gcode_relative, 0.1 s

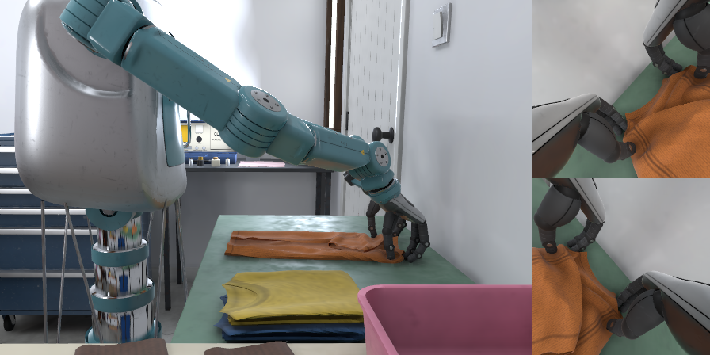R 621 -102 796, -8 -1 -100, 99 13 -8, 23, tips 15 26 125, 21 64 125, 4 65 125. L 629 51 796, -8 1 -100, -99 14 8, 23, tips 15 -26 124, 21 -63 125, 4 -65 125. Base. Camera 304 -1015 1097, 3 99 -15, 100 -3 1

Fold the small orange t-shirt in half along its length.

T1 G91 G1 X-0.9 Y-0.1 Z0.1 A0.0 B0.0 C0.0 S10.1
T1 M100 (thumb) 0.0 7.1 -2.0
T1 M100 (index) 0.1 -4.1 -1.9
T1 M100 (middle) 0.0 -2.0 -1.0
T2 G91 G1 X-0.9 Y0.0 Z-0.4 A0.4 B0.3 C-0.6 S12.0
T2 M100 (thumb) 1.0 -8.9 -2.0
T2 M100 (index) -0.1 7.0 -1.0
T2 M100 (middle) 0.0 2.5 -0.7
